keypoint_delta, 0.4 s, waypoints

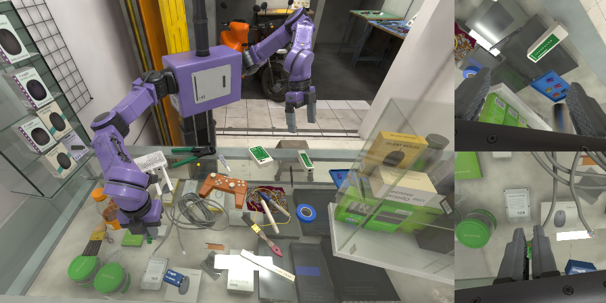R -217 556 277, 0 100 -3, 100 0 6, 11. L 263 424 614, 20 94 -28, 82 0 57, 94. Base. Camera 1608, 0 67 74, 100 1 0

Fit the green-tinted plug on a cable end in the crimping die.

R590437619516500488493500497 L500500501501500500501499500 B500500500
